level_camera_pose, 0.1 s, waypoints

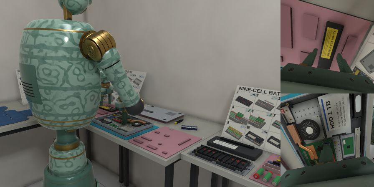R -87 474 1333, 1 100 0, -72 1 -70, 0. L -246 456 1653, 0 100 0, 70 0 72, 63. Base. Camera 506, 0 22 97, 100 -1 0
R478618583501600500428501430000 L439614663500600500570500572063 B500500500

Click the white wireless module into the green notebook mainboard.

R480614583500600499428500430000 L439614663501600500571499571063
